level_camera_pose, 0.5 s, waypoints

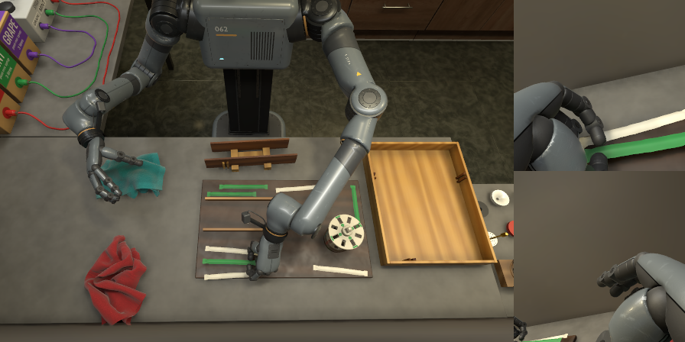R -334 757 321, 80 47 -37, -24 -32 -92, 96, tips 17 -13 122, 29 106 123, 6 107 125, -18 107 121. L -5 909 120, -45 90 0, -15 -8 99, 0, tips 17 -33 108, 25 -57 109, 6 -44 66, -13 -42 58. Base. Camera 945, 2 91 41, 100 -2 0
R416689330580547463476468408096t500500500i500500500m500500500r500500500 L499727280455590500485492599000t500500500i500500500m500500500r500500500 B500500500

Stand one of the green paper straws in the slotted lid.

L518706282509599509480493598000t501496498i500504498m500500501
